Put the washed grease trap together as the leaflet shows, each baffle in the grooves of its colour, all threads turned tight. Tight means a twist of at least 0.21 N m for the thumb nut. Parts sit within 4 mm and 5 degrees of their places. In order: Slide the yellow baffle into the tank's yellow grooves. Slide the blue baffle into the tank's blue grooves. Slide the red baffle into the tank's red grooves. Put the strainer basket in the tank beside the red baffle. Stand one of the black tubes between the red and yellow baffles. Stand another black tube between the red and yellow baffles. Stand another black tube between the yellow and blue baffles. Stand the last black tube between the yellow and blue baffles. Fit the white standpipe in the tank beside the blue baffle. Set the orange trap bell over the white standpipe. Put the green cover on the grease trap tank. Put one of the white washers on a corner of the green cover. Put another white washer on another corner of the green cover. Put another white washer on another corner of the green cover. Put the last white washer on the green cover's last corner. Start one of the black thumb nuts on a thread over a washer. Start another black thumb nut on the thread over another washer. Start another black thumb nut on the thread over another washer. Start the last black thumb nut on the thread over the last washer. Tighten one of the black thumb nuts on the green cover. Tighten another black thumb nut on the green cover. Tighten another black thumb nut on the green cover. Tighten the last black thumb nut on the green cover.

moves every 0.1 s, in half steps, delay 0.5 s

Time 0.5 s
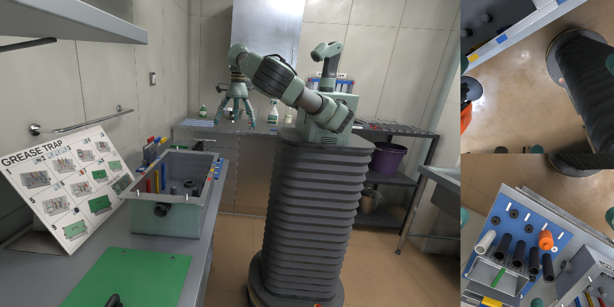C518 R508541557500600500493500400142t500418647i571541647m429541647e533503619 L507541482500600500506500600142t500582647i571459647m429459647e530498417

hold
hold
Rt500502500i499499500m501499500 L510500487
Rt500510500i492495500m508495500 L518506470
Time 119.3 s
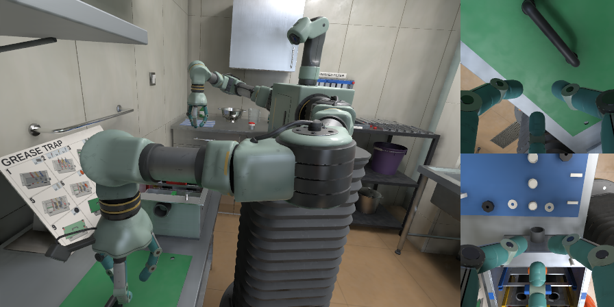C518 R463557524500600500583500445025t500480647i518511647m482510647e501512582 L458592331501600500404501529035t500525646i522487647m478487647e527525320

L484522496500492502500
hold
hold
hold
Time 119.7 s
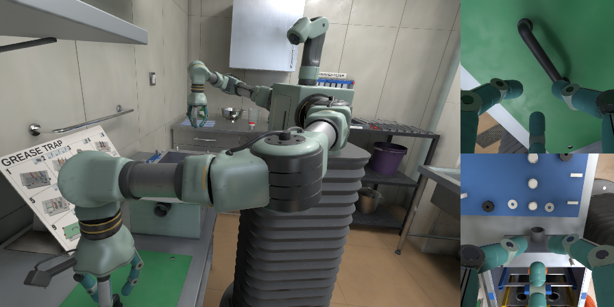C518 R463557524500600500583500445025t500480647i518511647m482510647e501512582 L451600329501600500401501515035t500525646i522487647m478487647e520529324

hold
hold
hold
L502498500
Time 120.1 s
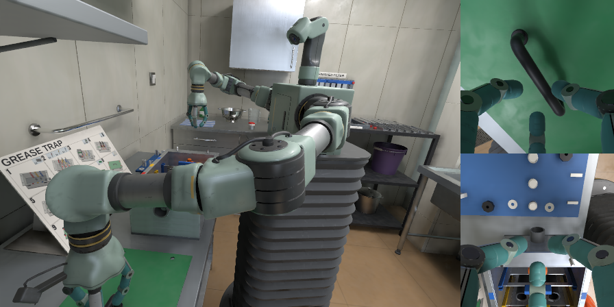C518 R463557524500600500583500445025t500480647i518511647m482510647e501512582 L447604328500600500400500509035t500525646i522487647m478487647e517532327

hold
hold
L504498500
hold
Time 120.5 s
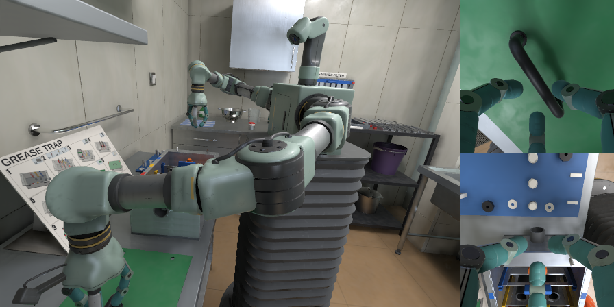C518 R463557524500600500583500445025t500480647i518511647m482510647e501512582 L447605328500600500400500509035t500525646i522487647m478487647e517532327

hold
hold
Rt500499500m499500500
Rt500491503i507504503m492504503
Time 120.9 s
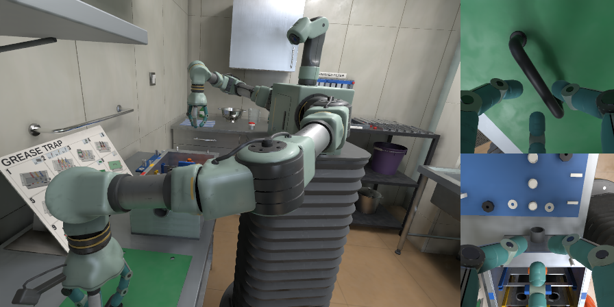C518 R463557524500600500583500445025t500480647i518511647m482510647e501512582 L447605328500600500400500509035t500525646i522487647m478487647e517532327

Rt500471505i524514505m475514505
Rt500453503i542524503m458524503
Rt500453498i544525497m456526497
Rt500466494i532518494m469518494
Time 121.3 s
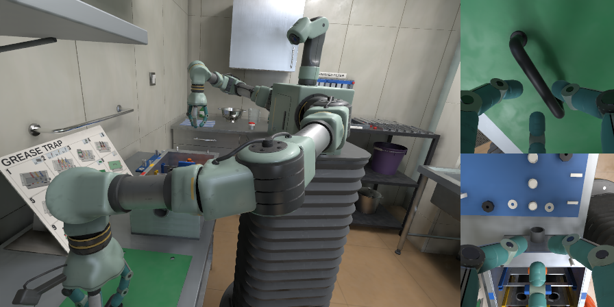C518 R463557524500600500583500445025t500480647i518511647m482510647e501512582 L447605328500600500400500509035t500525646i522487647m478487647e517532327

hold
hold
hold
hold
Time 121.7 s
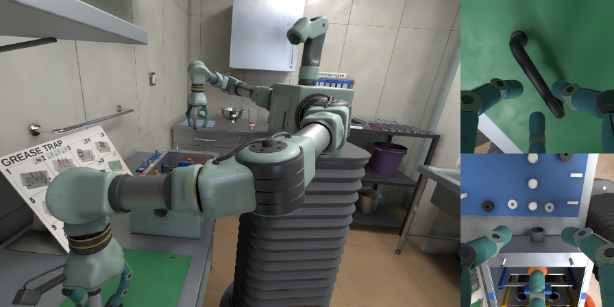C518 R463557524500600500583500445077t500452652i539523652m460523653e501512582 L447605328500600500400500509035t500525646i522487647m478487647e517532327

hold
L502498496500498500500
L503502494
L503516494
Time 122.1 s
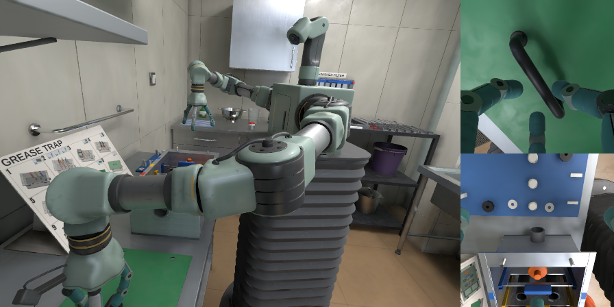C518 R463557524500600500583500445142t500419647i570540647m430540647e501512582 L447605328500600500400500509035t500525646i522487647m478487647e517532327

L502528498
L502532500
L502528500
L504518500
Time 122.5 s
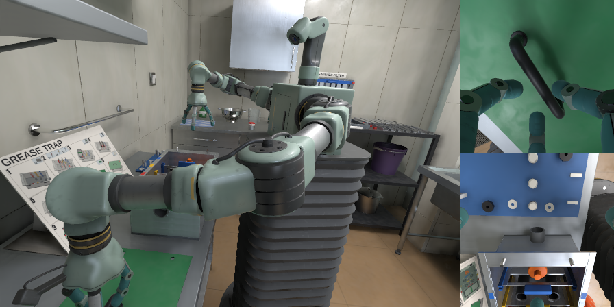C518 R463557524500600500583500445142t500418646i571541647m430541647e501512582 L447605328500600500400500509035t500525646i522487647m478487647e517532327

L504510500
hold
hold
hold
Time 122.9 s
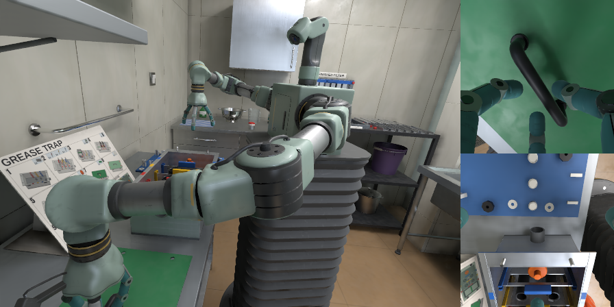C518 R463557524500600500583500445142t500418646i571541647m430541647e501512582 L447608327500600500400500508035t500525646i522487647m478487647e516534327

Lt500496500i496502500m504502500
L502498500t500495500i495503500m505503500
Lt500495500
Lt500495500i495503500m505503500
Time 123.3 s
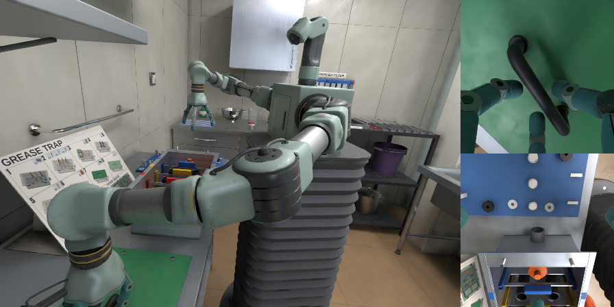C518 R463557524500600500583500445142t500418646i571541647m430541647e501512582 L447611327500600500400500508035t500525646i522487647m478487647e516536328

Lt500495500i495503500m505503500
Lt500500499i495503500m505503500
Lt500501500i495503500m505503500
Li495503500m505503500
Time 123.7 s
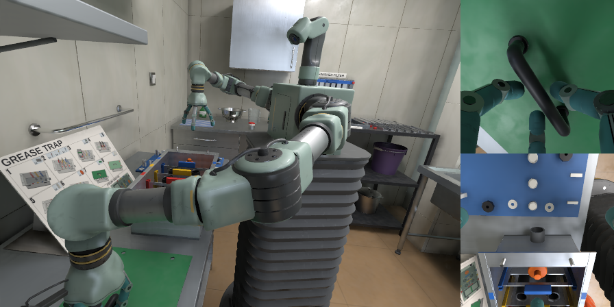C518 R463557524500600500583500445142t500418646i571541647m430541647e501512582 L447611327500600500400500508029t500522647i519489647m480489647e516536328

Li495503499m505503499
Li494503499m506503499
L502498502i494503499m506504499
Li495503499
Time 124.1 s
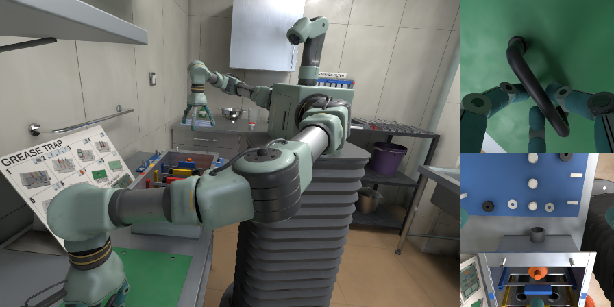C518 R463557524500600500583500445142t500418646i571541647m430541647e501512582 L447611327500600500400500508019t500519647i514492647m486492647e516536328

Lt500493497i493505495m507505495
Lt500480490i479513482m522513482
Lt500470482i467520468m533520468
Lt500468479i465521463m535521463
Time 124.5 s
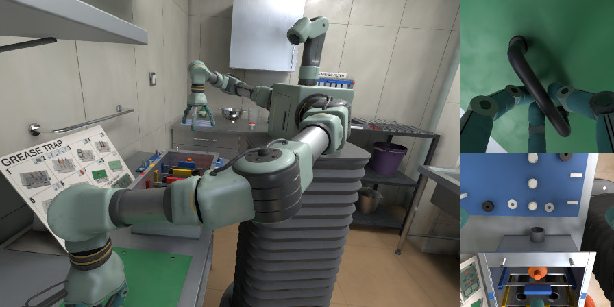C518 R464557524500600500583500445142t500418646i571541647m430541647e501512582 L447611327500600500400500508013t500521647i509494647m491494647e516536328

Li466520464
Li466520465
Lt500471481
Lm534519465
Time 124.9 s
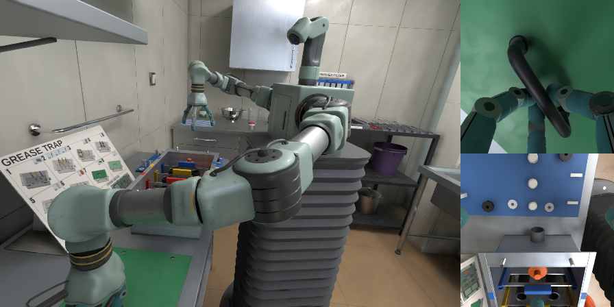C518 R463557524500600500583500445142t500418646i571541647m430541647e501512582 L447612327500600500400500508006t500519646i506496646m494496646e516536328

hold
L502484502
L502470502t500472481
L502448502
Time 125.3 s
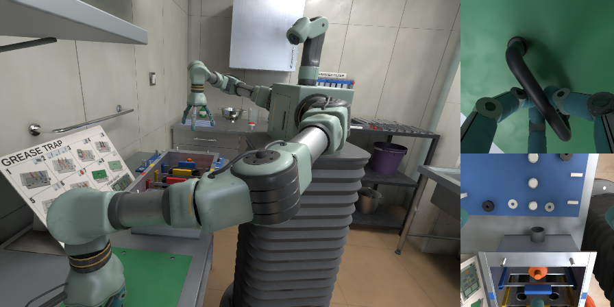C518 R463557524500600500583500445142t500418646i571541647m430541647e501512582 L447613327501600500400501508002t500515645i505497645m495497645e516536328

L503416504
L503388504
L505362509500498502500
L504352513
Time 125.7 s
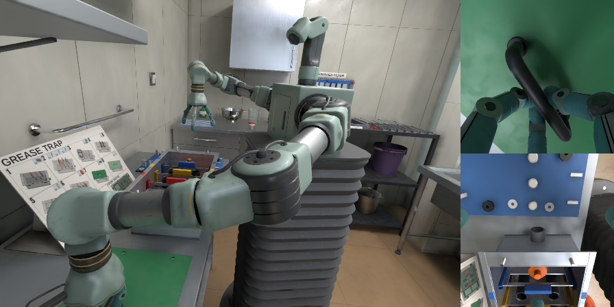C518 R463557524500600500583500445142t500418646i571541647m430541647e501512582 L447612327500600500400500508001t500515645i505497645m495497645e516536328

L506350519
L507354523
L508364531
L507374537
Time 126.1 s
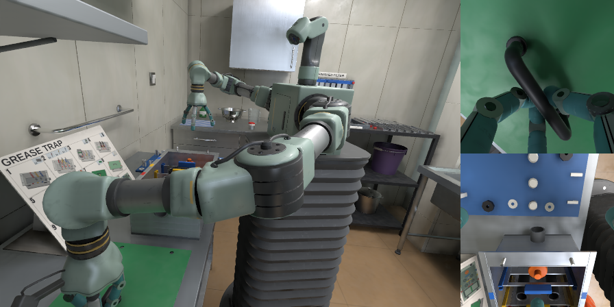C518 R463557524500600500583500445142t500418646i571541647m430541647e501512582 L447604327500600500400500508001t500515645i505498645m495497645e517532326

L510396546
L511420554
L514448568
L514468582
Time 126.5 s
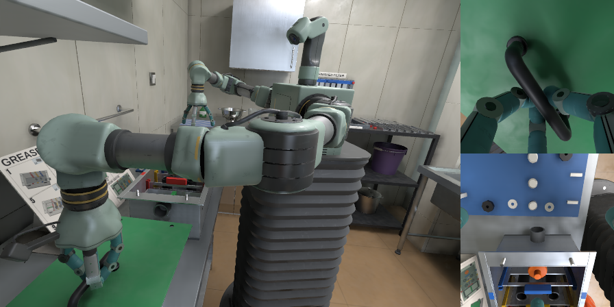C518 R463557524500600500583500445142t500418646i571541647m430541647e501512582 L447583329500600500400500507001t500515645i505498645m495498645e519521325

L516482603500498500500
L518486619
L518490631
L518490635t500473482
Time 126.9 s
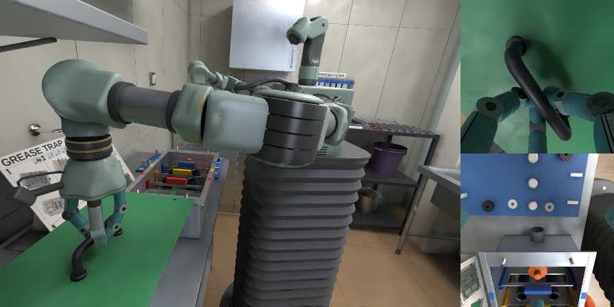C518 R463557524500600500583500445142t500418646i571541647m430541647e501512582 L448567335500600500400500507000t500515644i505498645m495498645e519513325

L517490637
L515490637
L515490637
L513490637
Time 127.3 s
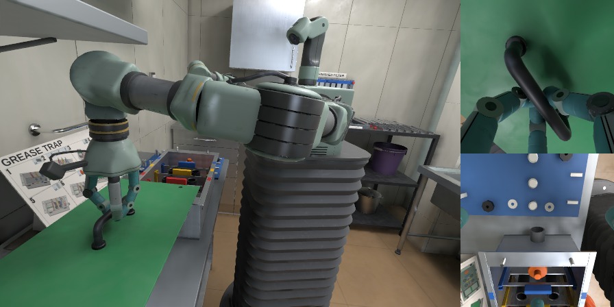C518 R463557524500600500583500445142t500418646i571541647m430541647e501512582 L450565348500600500400500507000t500514644i505498645m495498645e518512326

L513490637
L514490635500498500500
L514490635
L514492635
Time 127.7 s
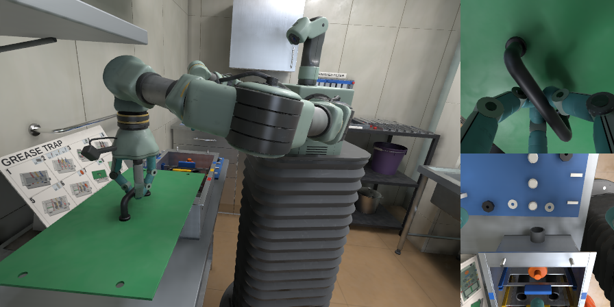C518 R463557524500600500583500445142t500418646i571541647m430541647e501512582 L452565368500600500400500506000t500514644i504498645m495498645e512513331

L516490635
L516490635
L518490635
L520490635
